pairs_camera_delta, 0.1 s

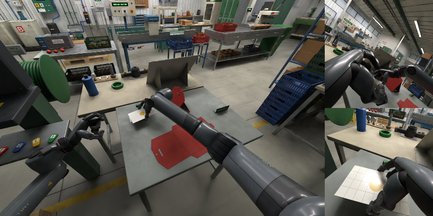R -121 34 755, -38 81 44, -42 -58 70, 61, tips 16 -5 123, 29 101 125, 6 44 69, -13 41 61. L -254 78 520, 94 -4 33, 20 86 -47, 23, tips 17 -19 108, 26 -73 109, 6 -44 75, -13 -40 67. Base. Camera 1394, 0 -75 -67

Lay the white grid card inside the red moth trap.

R: position x=+28 y=+8 z=-13 rotation rx=+0.0 ry=-7.4 rz=-6.0 grip=-15 thumb thumb_x=+1 thumb_y=+8 thumb_z=+1 index index_x=-1 index_y=-8 index_z=+1 middle middle_x=+0 middle_y=+0 middle_z=-2 ring ring_x=+0 ring_y=+0 ring_z=-2 | L: position x=+5 y=-12 z=+34 rotation rx=-5.0 ry=-6.1 rz=-1.4 thumb thumb_x=+0 thumb_y=+0 thumb_z=+0 index index_x=+0 index_y=+0 index_z=+0 middle middle_x=+0 middle_y=+0 middle_z=+0 ring ring_x=+0 ring_y=+0 ring_z=+1 | base forward=+0 left=+0 turn_left=+0.0
